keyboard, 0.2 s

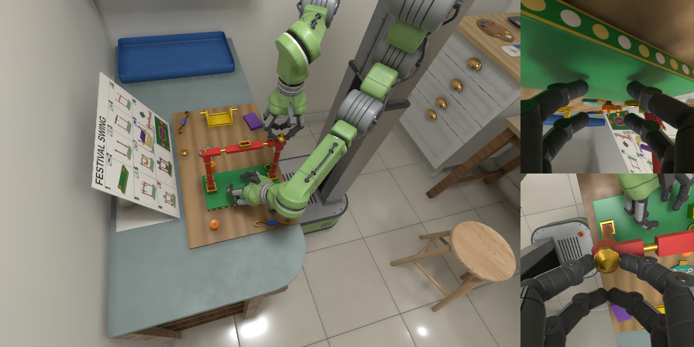R 100 555 504, 0 100 0, -99 0 -10, 19, tips 18 -17 146, 18 18 147, -18 7 143, -18 -7 143. L -10 752 437, -53 67 52, -70 0 -71, 36, tips 18 26 147, 18 -26 146, -18 -26 146, -18 26 146. Base. Camera 813, 6 84 54, 100 -8 0

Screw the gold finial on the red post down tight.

R> d7 e21 x15 L> a1 f6 w1
